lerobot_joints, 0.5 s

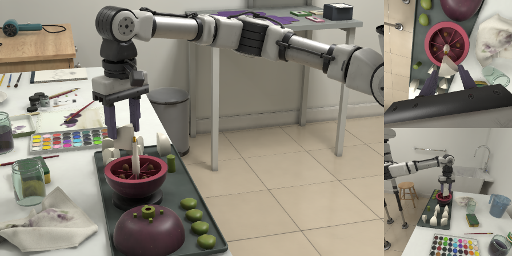R joints 42 97 -80 81 96 -101 -92, 819 -16 152, -1 0 -100, 74 67 -1, 49. Torso joints 524. Camera 694 1032 568, -2 -93 -37, -100 2 -1
{"j1.pos": 42.5, "j2.pos": 97.3, "j3.pos": -80.3, "j4.pos": 81.1, "j5.pos": 96.0, "j6.pos": -101.0, "j7.pos": -92.4, "grip.pos": 44, "t1.pos": 523.7}

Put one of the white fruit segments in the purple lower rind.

{"j1.pos": 41.7, "j2.pos": 97.1, "j3.pos": -80.1, "j4.pos": 80.6, "j5.pos": 95.7, "j6.pos": -100.8, "j7.pos": -92.6, "grip.pos": 40, "t1.pos": 523.8}
